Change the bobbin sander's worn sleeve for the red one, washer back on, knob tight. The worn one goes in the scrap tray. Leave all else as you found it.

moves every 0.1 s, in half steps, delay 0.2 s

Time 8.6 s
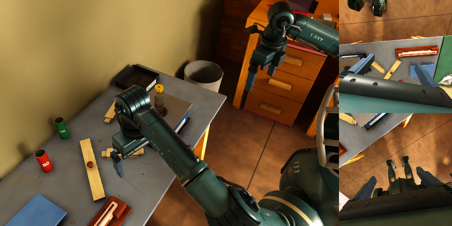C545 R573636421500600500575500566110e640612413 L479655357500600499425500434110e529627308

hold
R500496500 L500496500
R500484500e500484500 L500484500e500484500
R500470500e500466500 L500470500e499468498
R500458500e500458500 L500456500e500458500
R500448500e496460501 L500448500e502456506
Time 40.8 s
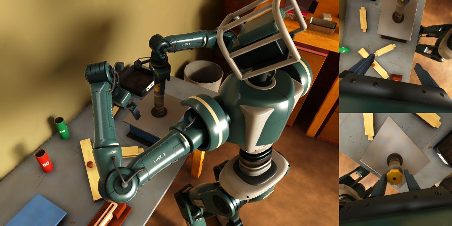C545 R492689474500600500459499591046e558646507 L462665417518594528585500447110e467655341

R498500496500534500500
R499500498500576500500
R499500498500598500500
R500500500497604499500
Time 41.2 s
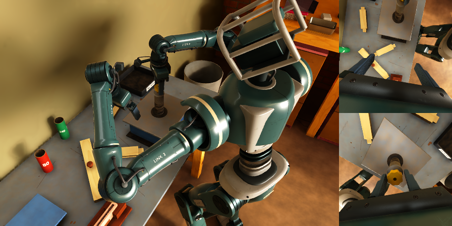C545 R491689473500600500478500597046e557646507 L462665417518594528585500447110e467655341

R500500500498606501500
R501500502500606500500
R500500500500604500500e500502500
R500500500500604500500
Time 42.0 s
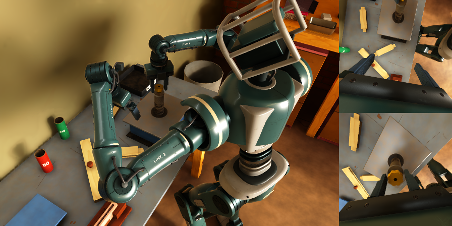C545 R491689473499600500598501520046e558645507 L462665417518594528585500447110e467655341

R500500500498604501500
R500500500498604501500
R500500500500604500500
R500498500500604500500
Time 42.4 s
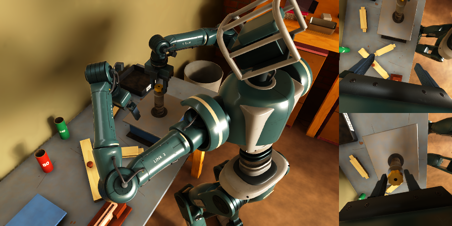C545 R491689473499600500582500443046e558643507 L462665417518594528585500447110e467655341

R500498500500606500500
R500500500498606501500
R500500500498604501500
R500500500500604500500
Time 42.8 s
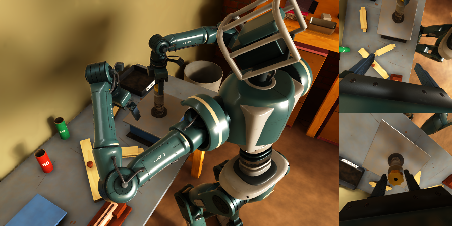C545 R491689473500600500516500401046e558641507 L462665417518594528585500447110e467655341

R500500500500604500500
R500500500498604501500
R500500500498606501500
R500500500499606498500
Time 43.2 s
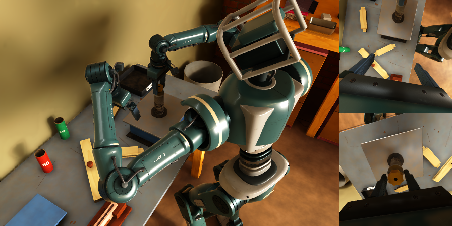C545 R491689473499600500441500419046e559639506 L462665417518594528585500447110e467655341

R500500500499604498500
R500500500500604500500
R500500500500604500500
R500500500498604501500
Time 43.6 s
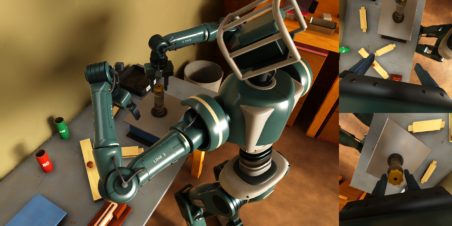C545 R491689473500600500401500487046e559636506 L462665417518594528585500447110e467655341

R500500500498606501500
R500498500500602500500
R500500500500568500500
R500500500500526500500
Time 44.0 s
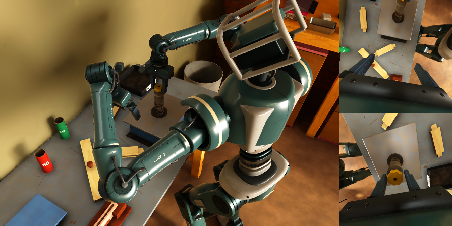C545 R492689473500600500422500562046e560633505 L462665417518594528585500447110e467655341

hold
R500500500500500500500
hold
R500500500500500500460
R500500500500500500460
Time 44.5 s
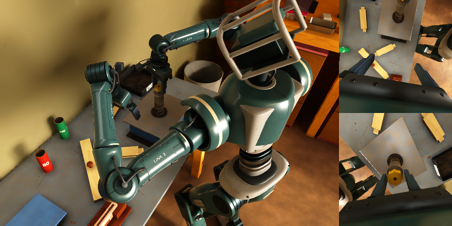C545 R491689473500600500436500577046e560631504 L462665417518594528585500447110e467655341

R500500500500500500460
R500500500500500500490
R500500500500496500490
R500500500500464500490
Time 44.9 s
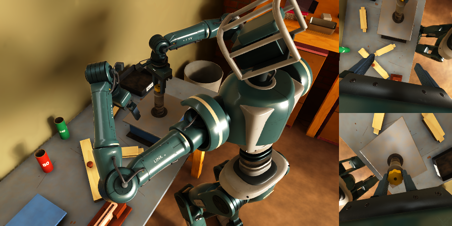C545 R492689473500600500436500577037e560631504 L462665417518594528585500447110e467655341

R500500500500422500500
R500500500500400500500
R500500500500396500500
R500500500502396499500
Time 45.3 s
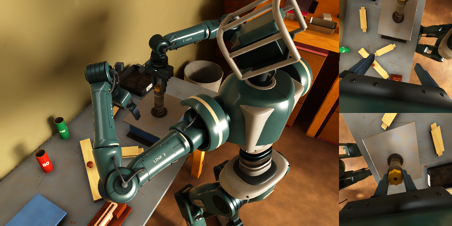C545 R492689473500600500417500555037e560633505 L462665417518594528585500447110e467655341

R500498500502396499500
R500498500502394499500
R500498500503394501500
R500498500503396501500
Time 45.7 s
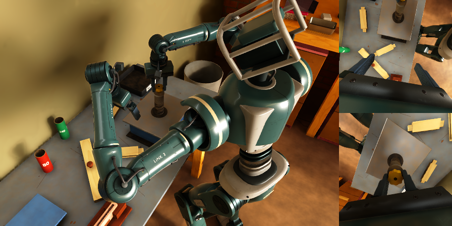C545 R491689473500600499402500479037e559636506 L462665417518594528585500447110e467655341

R501498502503396501500
R501498502503394501500
R501496502503394501500
R501496502501396502500
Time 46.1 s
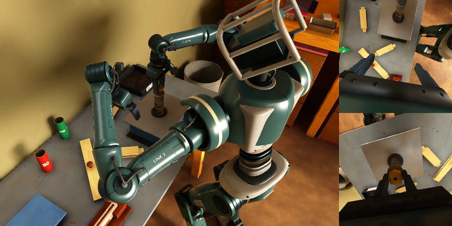C545 R491689473500600499456499410037e559639506 L462665417518594528585500447110e467655341

R501496502501396502500
R501496502501394502500
R501496502501394502500
R501496502501396502500
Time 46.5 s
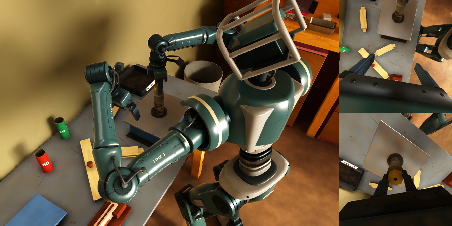C545 R491689473501600499534499406037e558641506 L462665417518594528585500447110e467655341

R501496502501396502500
R501494502501396502500
R501494502499396503500
R501494502499394503500
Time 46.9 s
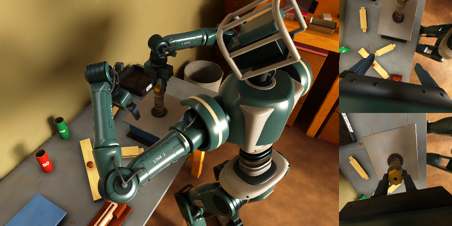C545 R491689473501600500587499450037e558643506 L462665417518594528585500447110e467655341

R501494502499394503500
R501494502499396503500
R501494502499396503500
R501492502499396503500
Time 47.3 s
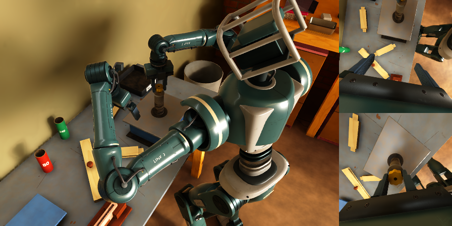C545 R492689473501600500593499537037e557644507 L462665417518594528585500447110e467655341

R501492502499396503500
R501492502498394501500
R501492502498394501500
R501492502498396501500
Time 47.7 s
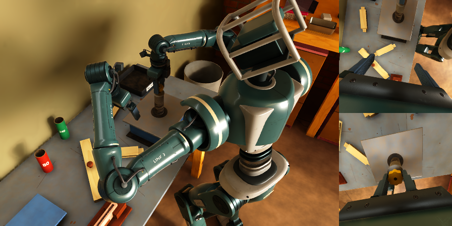C545 R492689473500600500538500593037e557646507 L462665417518594528585500447110e467655341

R501492502500400500500
R502492504500434500500
R502492504498476501500
hold
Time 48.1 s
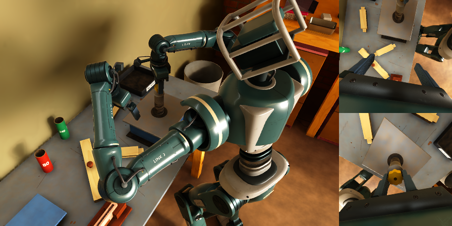C545 R492689473500600500470500595037e557647507 L462665417518594528585500447110e467655341

hold
R502492504500500500510
hold
hold
hold
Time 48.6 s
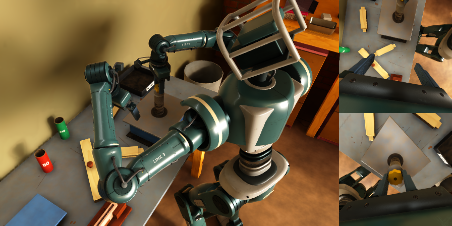C545 R492689473500600500459500591037e557647507 L462665417518594528585500447110e467655341

R499502498500504500500
R498502496500534500500
R498500496500576500500
R499500498498598501500
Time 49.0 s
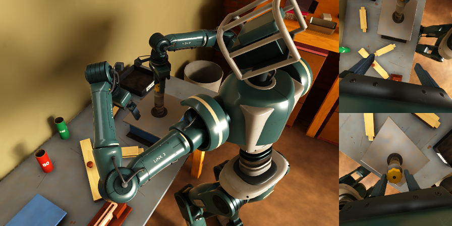C545 R492688473500600500461500592047e558646507 L462665417518594528585500447110e467655341

R500502500498604501500
R500502500498604501500
R500500500500604500500
R500500500499606498500
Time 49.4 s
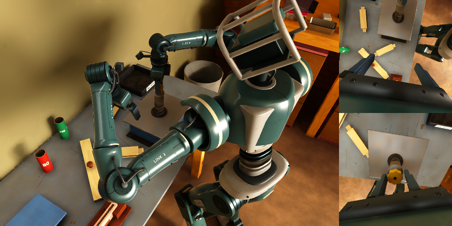C545 R491688473499600500516500599047e558645507 L462665417518594528585500447110e467655341

R500500500497606499500
R500500500498604501500
R500500500500604500500
R500502500500604500500
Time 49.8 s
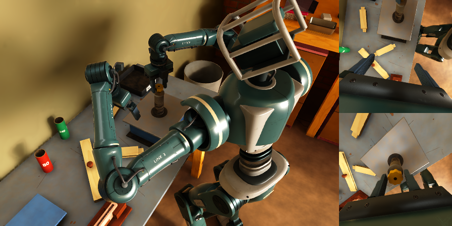C545 R491688473500600500588500548047e558644507 L462665417518594528585500447110e467655341

R500502500500604500500
R500500500500604500500
R500500500500606500500
R500500500498606501500
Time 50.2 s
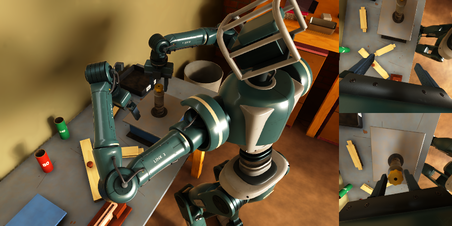C545 R491688473500600500598500480047e558642507 L462665417518594528585500447110e467655341

R500500500498604501500
R500502500500604500500
R499502498500604500500
R499500498500604500500
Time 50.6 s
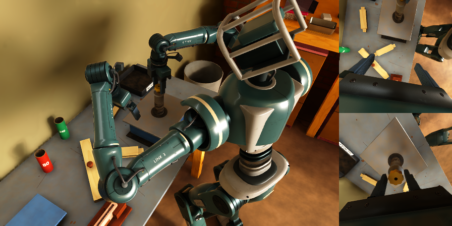C545 R492688473500600500545500411047e559641507 L462665417518594528585500447110e467655341

R500500500500604500500
R500500500498606501500
R502500499498606501500
R501500502500604500500
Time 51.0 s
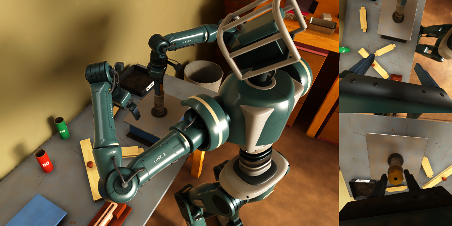C545 R491688473500600500477500403047e559638506 L462665417518594528585500447110e467655341

R500502500500604500500e504480494
R500502500500604500500
R500500500497604499500
R500500500498606501500
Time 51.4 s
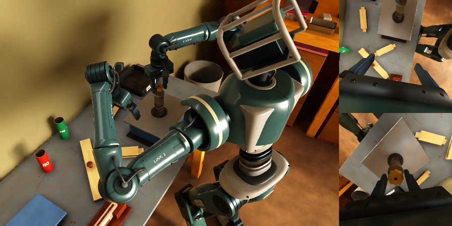C545 R491689473499600500409500458047e559635505 L462665417518594528585500447110e467655341

R500500500500606500500
R500500500500604500500
R500500500500600500500
R500500500498568501500
